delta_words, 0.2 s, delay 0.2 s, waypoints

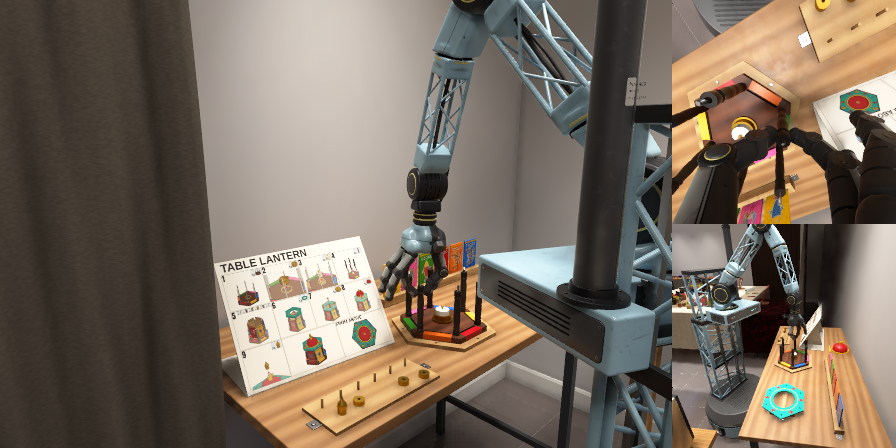R 214 434 1178, -4 100 -1, -98 -4 -18, 11, tips 0 -20 175, 30 94 176, 0 15 178, -30 94 176. Base. Camera 1377, 0 21 98, 100 2 0

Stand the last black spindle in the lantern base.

R right 1 down 4 tipaway 0 close 11t500506498i500500500m500490497r500500500 B499500500
